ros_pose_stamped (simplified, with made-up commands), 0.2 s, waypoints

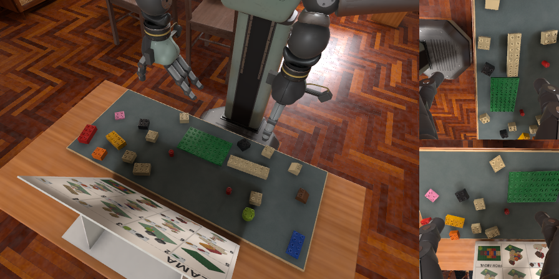R 487 -105 216, 0 -1 -100, -9 100 -1, 121, tips 0 -70 145, 23 99 133, 0 68 147, -23 99 133. L 432 211 192, 0 -1 -100, 100 -4 0, 121, tips 0 70 145, 23 -102 130, 0 -68 147, -23 -102 130. Base. Camera 922 233 688, -55 -23 -80, -45 89 5
right_pose: {position: {x: 0.4867, y: -0.1047, z: 0.2159}, orientation: {x: -0.044, y: 0.999, z: -0.003, w: 0.000}}
right_gripper: {position: 0.1211}
right_thumb: {thumb_x: 0.0000, thumb_y: -0.0703, thumb_z: 0.1453}
right_index: {index_x: 0.0230, index_y: 0.0988, index_z: 0.1325}
right_middle: {middle_x: 0.0000, middle_y: 0.0685, middle_z: 0.1469}
right_ring: {ring_x: -0.0230, ring_y: 0.0988, ring_z: 0.1325}
left_pose: {position: {x: 0.4316, y: 0.2115, z: 0.1918}, orientation: {x: 0.722, y: 0.692, z: -0.001, w: 0.003}}
left_gripper: {position: 0.1206}
left_thumb: {thumb_x: 0.0000, thumb_y: 0.0703, thumb_z: 0.1453}
left_index: {index_x: 0.0230, index_y: -0.1016, index_z: 0.1301}
left_middle: {middle_x: 0.0000, middle_y: -0.0679, middle_z: 0.1469}
left_ring: {ring_x: -0.0230, ring_y: -0.1016, ring_z: 0.1301}
base: {forward: 0.0000, left: 0.0000, turn_left: 0.000}

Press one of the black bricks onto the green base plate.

right_pose: {position: {x: 0.4905, y: -0.1276, z: 0.1766}, orientation: {x: -0.088, y: 0.996, z: 0.002, w: -0.001}}
right_gripper: {position: 0.1138}
right_thumb: {thumb_x: 0.0000, thumb_y: -0.0673, thumb_z: 0.1453}
right_index: {index_x: 0.0230, index_y: 0.1025, index_z: 0.1289}
right_middle: {middle_x: 0.0000, middle_y: 0.0643, middle_z: 0.1469}
right_ring: {ring_x: -0.0230, ring_y: 0.1025, ring_z: 0.1289}
left_pose: {position: {x: 0.4317, y: 0.2046, z: 0.1793}, orientation: {x: 0.738, y: 0.674, z: -0.001, w: 0.003}}
left_gripper: {position: 0.1135}
left_thumb: {thumb_x: 0.0000, thumb_y: 0.0674, thumb_z: 0.1453}
left_index: {index_x: 0.0230, index_y: -0.1028, index_z: 0.1293}
left_middle: {middle_x: 0.0000, middle_y: -0.0639, middle_z: 0.1469}
left_ring: {ring_x: -0.0230, ring_y: -0.1028, ring_z: 0.1293}
base: {forward: 0.0000, left: -0.0007, turn_left: 0.000}
